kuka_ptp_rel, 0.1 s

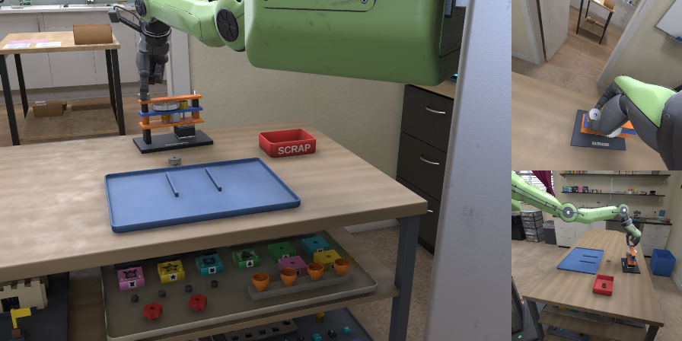R joints 56 20 41 -69 40, 713 -400 986, 5 19 -98, 64 -76 -11, 11, tips 15 29 124, 15 65 125, 7 45 63, -10 43 56. Torso joints 785. Base. Camera -135 445 1245, 51 -78 -36, -84 -54 -1

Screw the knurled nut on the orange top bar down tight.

PTP_REL {A1 -3.76, A2 0.39, A3 5.61, A4 0.04, A5 9.92}
GRIP(0.0)
